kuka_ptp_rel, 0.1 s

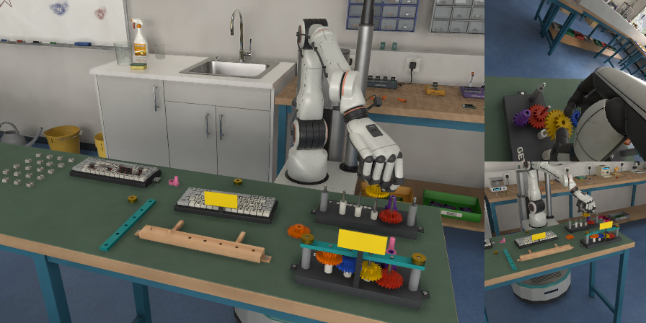R joints -23 -12 119 12 45 -50, 483 263 968, 3 2 -100, 68 73 4, 13, tips 25 41 155, 25 88 157, 9 63 93, -14 60 83, -31 58 75. Torso joints 361. Base. Camera 1560 249 1513, -86 -30 -41, -32 95 0

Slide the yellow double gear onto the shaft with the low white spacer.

PTP_REL {A1 -0.01, A2 0.15, A3 0.03, A4 0.14, A5 -0.20, A6 -0.05}
GRIP(0.0)
